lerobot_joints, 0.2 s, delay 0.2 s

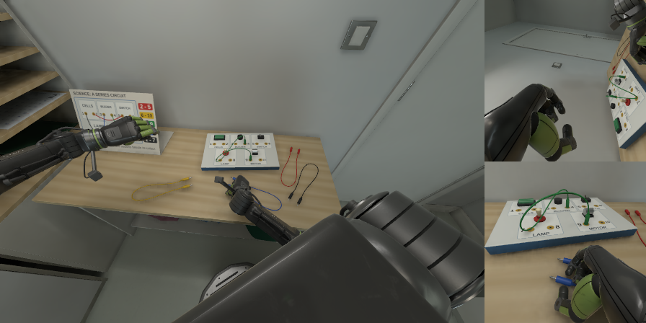R joints -5 12 -23 111 -28 -70 100, 448 -179 0, 46 28 -84, 51 -86 -1, 9, tips 17 30 106, 18 65 107, 6 43 74, -10 40 66, -22 39 59. L joints 93 20 -125 49 29 63 26, 631 19 260, 45 -70 -56, 48 72 -50, 10, tips 18 -29 106, 18 -65 107, 7 -43 74, -10 -40 67, -21 -39 60. Torso joints 436. Base. Head -29 50. Camera 90 -38 641, 56 -31 -77, -49 -87 0
{"right_j1.pos": -5.4, "right_j2.pos": 11.9, "right_j3.pos": -23.3, "right_j4.pos": 110.7, "right_j5.pos": -28.1, "right_j6.pos": -69.8, "right_j7.pos": 100.3, "right_grip.pos": 10, "right_thumb_x.pos": 17.2, "right_thumb_y.pos": 30.0, "right_thumb_z.pos": 106.2, "right_index_x.pos": 17.6, "right_index_y.pos": 64.8, "right_index_z.pos": 107.4, "right_middle_x.pos": 6.3, "right_middle_y.pos": 43.5, "right_middle_z.pos": 74.5, "right_ring_x.pos": -10.0, "right_ring_y.pos": 40.1, "right_ring_z.pos": 66.2, "right_little_x.pos": -21.6, "right_little_y.pos": 39.0, "right_little_z.pos": 59.4, "left_j1.pos": 92.5, "left_j2.pos": 20.4, "left_j3.pos": -125.3, "left_j4.pos": 48.6, "left_j5.pos": 28.8, "left_j6.pos": 62.8, "left_j7.pos": 26.0, "left_grip.pos": 10, "left_thumb_x.pos": 17.7, "left_thumb_y.pos": -29.5, "left_thumb_z.pos": 106.4, "left_index_x.pos": 18.0, "left_index_y.pos": -64.8, "left_index_z.pos": 107.5, "left_middle_x.pos": 6.6, "left_middle_y.pos": -43.2, "left_middle_z.pos": 74.2, "left_ring_x.pos": -9.9, "left_ring_y.pos": -40.3, "left_ring_z.pos": 66.5, "left_little_x.pos": -21.0, "left_little_y.pos": -39.1, "left_little_z.pos": 59.9, "t1.pos": 436.3, "forward.pos": 0.0, "left.pos": 0.0, "turn_left.pos": 0.0, "pan.pos": -29.3, "tilt.pos": 50.1}

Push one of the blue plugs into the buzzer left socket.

{"right_j1.pos": -5.5, "right_j2.pos": 11.8, "right_j3.pos": -23.2, "right_j4.pos": 109.8, "right_j5.pos": -28.2, "right_j6.pos": -69.1, "right_j7.pos": 100.6, "right_grip.pos": 1, "right_thumb_x.pos": 17.2, "right_thumb_y.pos": 35.0, "right_thumb_z.pos": 106.2, "right_index_x.pos": 17.8, "right_index_y.pos": 57.4, "right_index_z.pos": 107.5, "right_middle_x.pos": 6.3, "right_middle_y.pos": 43.5, "right_middle_z.pos": 74.6, "right_ring_x.pos": -10.0, "right_ring_y.pos": 40.3, "right_ring_z.pos": 66.6, "right_little_x.pos": -21.4, "right_little_y.pos": 39.0, "right_little_z.pos": 59.3, "left_j1.pos": 92.4, "left_j2.pos": 20.2, "left_j3.pos": -125.3, "left_j4.pos": 48.3, "left_j5.pos": 28.8, "left_j6.pos": 63.0, "left_j7.pos": 26.1, "left_grip.pos": 10, "left_thumb_x.pos": 17.8, "left_thumb_y.pos": -28.9, "left_thumb_z.pos": 106.3, "left_index_x.pos": 18.0, "left_index_y.pos": -64.9, "left_index_z.pos": 107.6, "left_middle_x.pos": 6.6, "left_middle_y.pos": -43.2, "left_middle_z.pos": 74.3, "left_ring_x.pos": -9.9, "left_ring_y.pos": -40.2, "left_ring_z.pos": 66.6, "left_little_x.pos": -20.7, "left_little_y.pos": -39.1, "left_little_z.pos": 60.0, "t1.pos": 436.2, "forward.pos": 0.0, "left.pos": 0.0, "turn_left.pos": 0.0, "pan.pos": -29.3, "tilt.pos": 50.0}
